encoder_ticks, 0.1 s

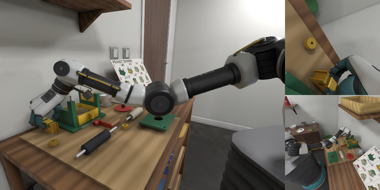R joints 66 16 52 21 -75 -67, 724 -394 47, 25 -42 -87, 69 71 -14, 18, tips 16 31 124, 24 63 125, 6 64 125, -10 40 63, -21 40 57. Torso joints 253. Base. Camera 488 129 303, -23 -93 -29, -97 23 2
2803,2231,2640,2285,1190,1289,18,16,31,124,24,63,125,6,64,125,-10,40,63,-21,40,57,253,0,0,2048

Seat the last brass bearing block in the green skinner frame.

2809,2231,2641,2283,1182,1290,3,18,56,114,22,50,121,6,51,119,-10,40,61,-20,40,56,253,0,0,2048
